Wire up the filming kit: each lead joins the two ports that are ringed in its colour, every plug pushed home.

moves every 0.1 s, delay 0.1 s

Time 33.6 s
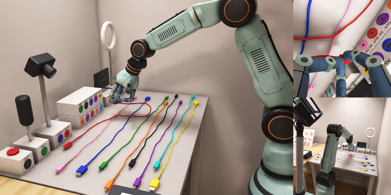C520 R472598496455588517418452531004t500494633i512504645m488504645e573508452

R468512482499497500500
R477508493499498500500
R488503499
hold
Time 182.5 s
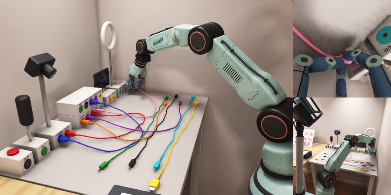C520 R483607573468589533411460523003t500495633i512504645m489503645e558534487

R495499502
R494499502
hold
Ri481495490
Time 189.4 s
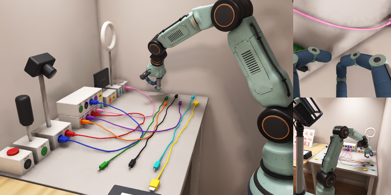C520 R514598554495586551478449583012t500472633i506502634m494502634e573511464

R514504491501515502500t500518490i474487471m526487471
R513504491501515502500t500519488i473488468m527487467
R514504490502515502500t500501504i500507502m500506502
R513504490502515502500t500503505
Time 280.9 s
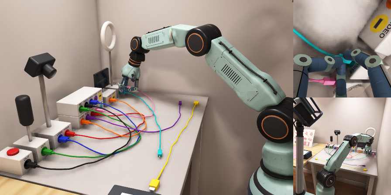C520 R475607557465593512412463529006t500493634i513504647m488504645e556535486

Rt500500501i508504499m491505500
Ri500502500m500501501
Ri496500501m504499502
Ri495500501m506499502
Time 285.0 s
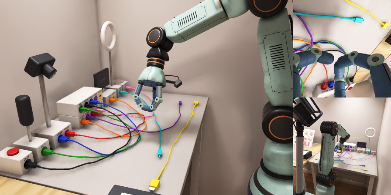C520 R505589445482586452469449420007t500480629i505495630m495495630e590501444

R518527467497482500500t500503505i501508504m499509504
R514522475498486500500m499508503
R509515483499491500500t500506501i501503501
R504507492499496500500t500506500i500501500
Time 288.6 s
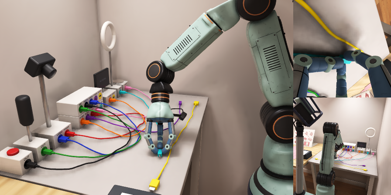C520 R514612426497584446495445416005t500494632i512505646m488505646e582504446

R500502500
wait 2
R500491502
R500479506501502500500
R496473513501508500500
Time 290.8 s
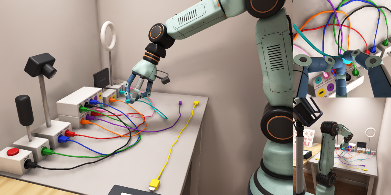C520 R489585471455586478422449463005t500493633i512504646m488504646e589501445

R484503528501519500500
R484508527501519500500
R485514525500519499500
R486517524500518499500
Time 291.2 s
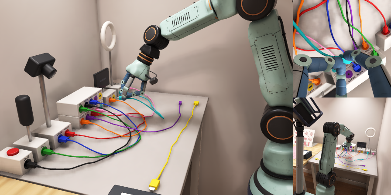C520 R482588484451587491414450486005t500493633i512504646m488504646e584503448

R487518524501518500500
R487519523501519500500
R485519523501519500500
R480519528500517499500
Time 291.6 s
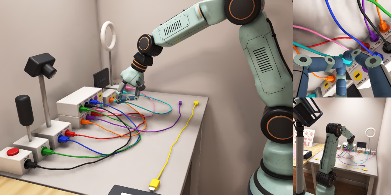C520 R476596494451587505413451510005t500493633i512504646m488504646e577506452

R476518530500514499500
R478513525501510500500
R483507517501506501500
R491503508
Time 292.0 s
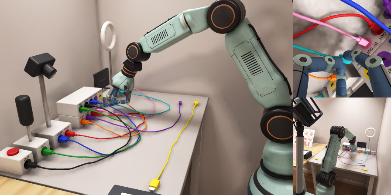C520 R467603506454588514416452526005t500493633i512504646m488504646e567513458

R498502503500501500500
hold
R500499500
hold
hold
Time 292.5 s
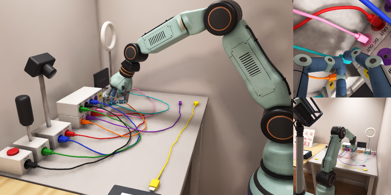C520 R465603507454588515417452527005t500493633i512504646m488504646e564514459

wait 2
R499503499499500498500
R497506497499500495500
R495508497498500494500
R494508498498501495500
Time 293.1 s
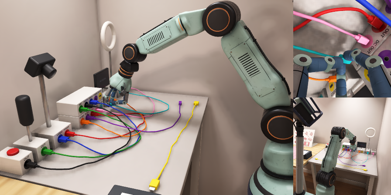C520 R465604507457589514415455527005t500493633i512504646m488504646e563515459

R495506499499501496500
R495503500
R495501501
R495500502
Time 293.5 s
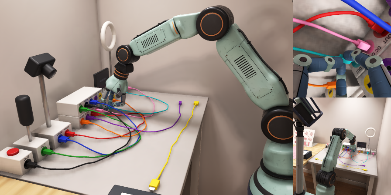C520 R463607506463592513413460529005t500493633i512504646m488504646e559518461

R495500502
R495500501
R495499501
R495499502
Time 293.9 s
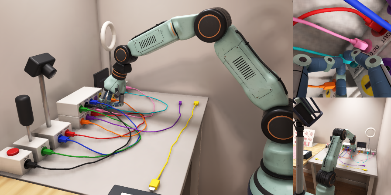C520 R461607507463592513413461529005t500493633i512504646m488503646e557520461

R495500502
hold
hold
R495499502
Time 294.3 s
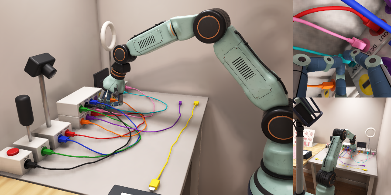C520 R460607507463592512413461529006t500492633i512503646m488503646e557520462

R493499503
R492499503i481495489
R492499503
R493500503
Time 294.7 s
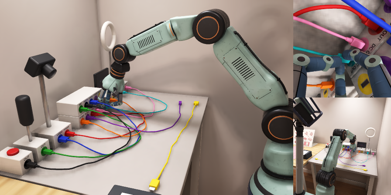C520 R460606507463592512412461529006t500490633i512502646m488501646e556521462

hold
hold
hold
R495499502
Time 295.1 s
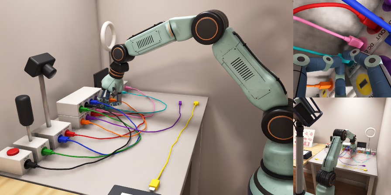C520 R459606507463592512413461529006t500491633i512502646m489501646e555522462

hold
hold
hold
R499501501
R503502500
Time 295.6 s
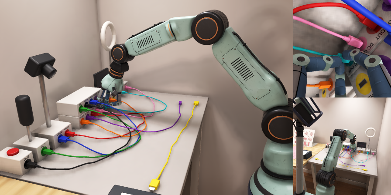C520 R459606507463592512413461529006t500491633i512502646m488501646e555522462

hold
R502500500500500500500
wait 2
Rt500499500i508505500m492505500
Rt500499500i510505499m490505499
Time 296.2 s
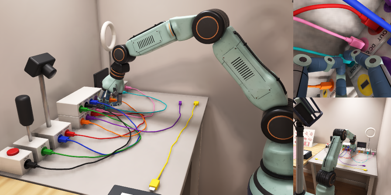C520 R459607507463592512413461529005t500493633i512504646m489503646e556521462

Ri510505498m490505498
R500500500t500501500i506504500m494503500
Rt500501500i498501501m502501501
Ri495500502m505500502
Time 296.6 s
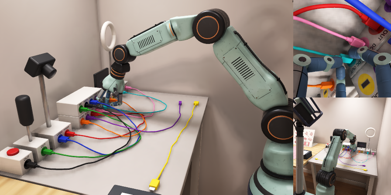C520 R459607507463592513413461529020t500493633i522509645m479508645e556521462

Ri494499501
hold
Rm502500500
hold
hold
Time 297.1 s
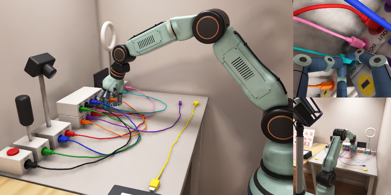C520 R459607507463592513413461529012t500493633i516508646m485508646e556521462

R505493498
R510486497
R513483496
R511485496
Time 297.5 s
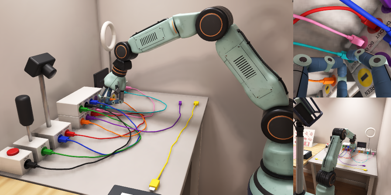C520 R462603506462592513413460529012t500493633i515508646m485509646e559519461

R507491498
hold
R500500500
hold
R501499500t500487504i489494488m511494488
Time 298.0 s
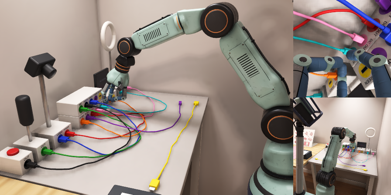C520 R465600506463592513413461529012t500493633i515508646m485509646e562516459

R505496501500503500500t500472503i488494486m512493486
R511492503500507501500
R517487505500510501500m503498495
R522484506501513501500
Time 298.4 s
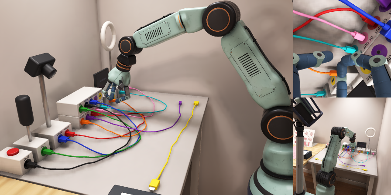C520 R467598506463592514415460533013t500470637i507503635m494502635e564514458

R525482506501514501500t500500497
R525482506501514501500t500504496
R525484508501515501500t500506497
R526486508501515501500
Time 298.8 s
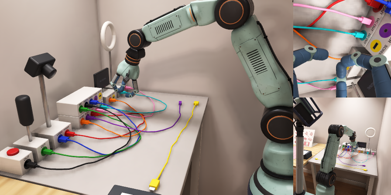C520 R477590509464591522424458549015t500467634i506502634m493502634e572509454

R527490507501514501500
R528494507502514501500
R529497508502515501500
R530499509501515501500t500498501
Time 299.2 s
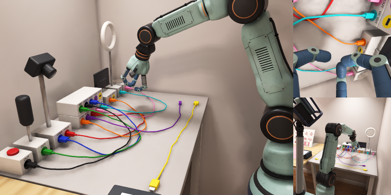C520 R489586513468589531437455563012t500471633i506502634m493502634e580505450

R530501509501514501500t500501500i490496493m510496493
R529502508502514500500t500500499i497500499m503500499
R529503508502515500500i497500499
R529504508501515500500
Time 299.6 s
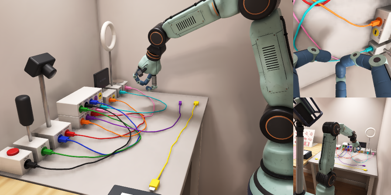C520 R502586517474588540453453574012t500471633i506501634m494501634e587502447

R529505509501514500500
R529506509502514500500
R529507508502515500500
R529508508502515500500t500499501i492497494m508498494
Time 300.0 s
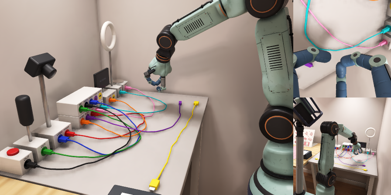C520 R515588521483587546470451582012t500471632i506502634m493502634e591501444

R528510508502515500500t500509497i482491483m519491483
R526512508502514500500t500518491i474486470m527487470
R525514507502514500500t500520489i471486466m529488466
R525516507502514500500t500498504i499506502m500508502
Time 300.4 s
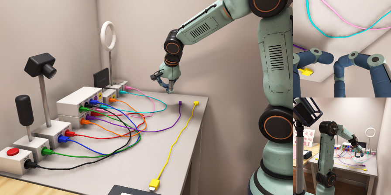C520 R527592524493586551489449585007t500480629i505496631m495494630e592500443

R525517507502514500500t500503505i500508503
R523516507502514499500t500503504m499509503
R518513506501511499500t500506501i500503500
R512509504501507500500t500506500
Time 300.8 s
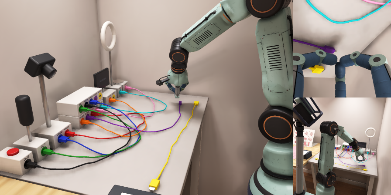C520 R538599528504584554507446584004t500483633i506502634m493501633e591501444

R506504501501504500500t500506500
Rt500505500
Rt500505500
Rt500506500i498499499m502500499
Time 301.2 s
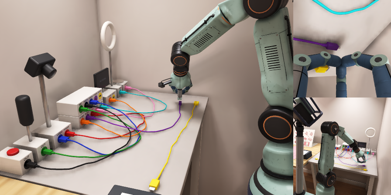C520 R542602528508584554513445583001t500490633i507503634m493502634e590501445

Rt500505499i496498503m504498503
Ri502501506m498502506
Ri503502506m497502506
Ri506503506m494503506
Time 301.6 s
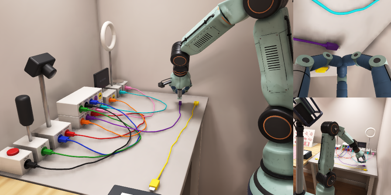C520 R542602528508584554513445583000t500492635i507504638m493504638e590501445

Ri506503506m494503506
Ri505503505m495503505
hold
Ri501501502m499501502
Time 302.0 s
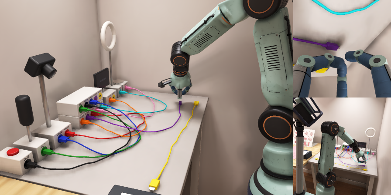C520 R542602528508584554513445583008t500496632i514508645m486508645e590501445

hold
hold
hold
hold
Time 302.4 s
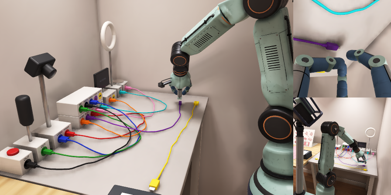C520 R542602528508584554513445583010t500496632i515509647m485509647e590501445

hold
R500504498
R500509495499499500500
R500513492
R500515490500499500500
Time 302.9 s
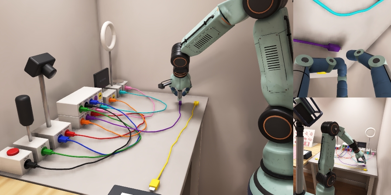C520 R542604527508584554512446583010t500496632i515509647m485509647e589501445

R500517494
R500517499
R500513502
R501507502
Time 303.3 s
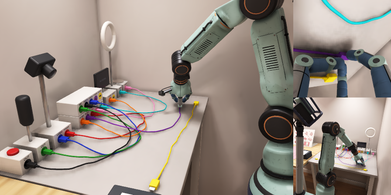C520 R542610525508584554511446583010t500496632i515509647m485509647e587502447

hold
hold
Ri500500499
hold
Ri492495499m509494498
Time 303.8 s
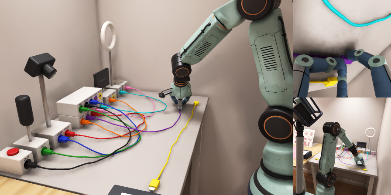C520 R542612526508584554511446583009t500496632i515509646m485509647e586502448

Ri483490492m517490492
Ri482490491m519489489
Ri480489487m519490487
Rt500501500i481491488m518491488
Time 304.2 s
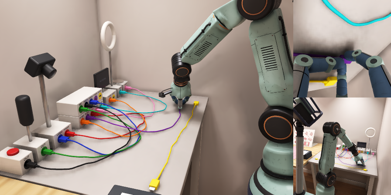C520 R542612526508584554511446583005t500495632i512506647m488506646e586502448

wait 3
Rm517492489
hold
hold
R500491498500499500500
R498479495500497500500
R490471492499492500500
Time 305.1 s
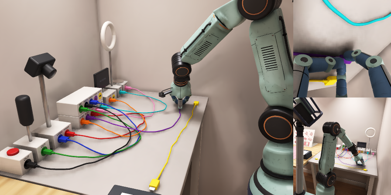C520 R542610525507584554511446583005t500494633i512505646m488505646e587502447

R481470490499487500500
R474473489499484500500
R472477490499482500500
R471478490499481500500
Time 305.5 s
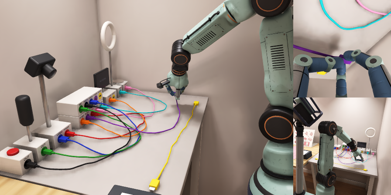C520 R534598521498585553496447584005t500494633i512505646m488505646e594500442

R471478490499481500500
R470480490499481500500
R470484490499481500500
R468490489499481500500
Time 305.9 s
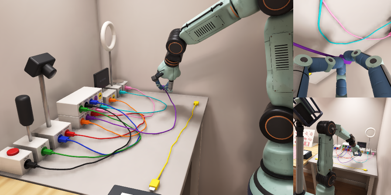C520 R521589516483585550473448581005t500494633i512505646m488505646e597499440

R465494488499481500500
R465498489499481500500
R464500488499481500500
R464500488499481499500
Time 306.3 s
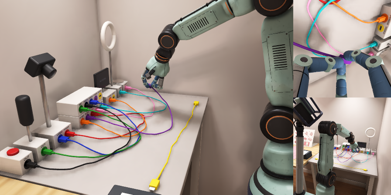C520 R506586511471586542451449570005t500494633i512505646m488505646e594500442

R465500488499481499500
R464501488499481500500
R464502488499481500500
R465502489499481500500
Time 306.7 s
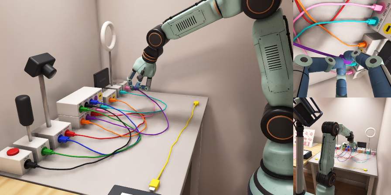C520 R490586506462587531432450554005t500494633i512505646m488505646e586502446

R464503489499481500500
R460506489499483500500
R458508490500486500500
R465508493500491500500
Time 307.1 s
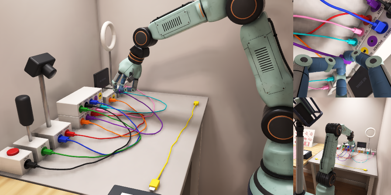C520 R474587500456588519420452535005t500494633i512505646m488504646e576507451

R475506496500495500500
R488503498
hold
R500500500500500501500
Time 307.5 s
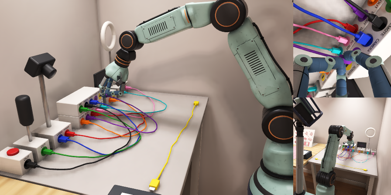C520 R463590498455588515416452527005t500494633i512505646m488504646e567511454

hold
hold
hold
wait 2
R499503499499499498500
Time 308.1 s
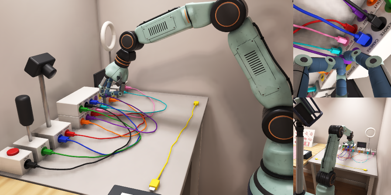C520 R462590498454588515417452527005t500494633i512505646m488504646e568511454

R497505498499499496500
R495507497499500495500
R495507497499500496500
R496505499499500497500
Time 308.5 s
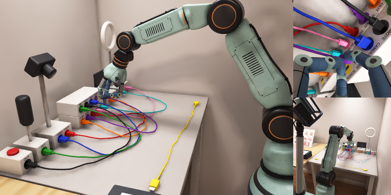C520 R461592497458590513414456527005t500494633i512505646m488504646e565513455

R495503501
R495501501
R495500501
R495500501
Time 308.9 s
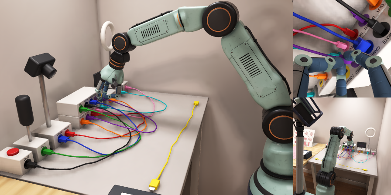C520 R459594497461591513413459527005t500494633i512505646m488504646e562515456

R494500502
R495499502
R495499502
hold
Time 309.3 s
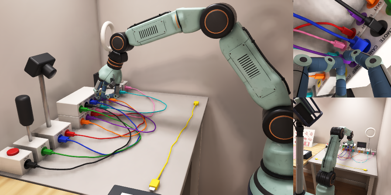C520 R458594497461591513413459527005t500493633i512504646m488504646e560516457

R497500501500500500500
R497500501
hold
hold
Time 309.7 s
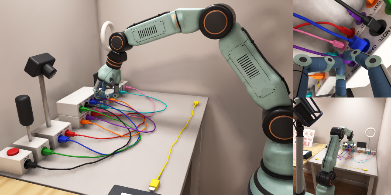C520 R457593498461591512413459527005t500493633i512503646m488503646e560517457

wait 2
R496500501
R494499502
R492499503
R492500503
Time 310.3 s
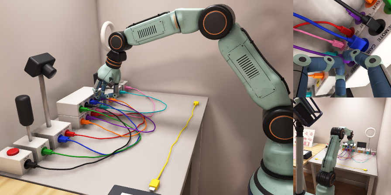C520 R457593498462592512413460527005t500492633i512502646m488502646e559517457

hold
hold
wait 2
R495499502
R494499502
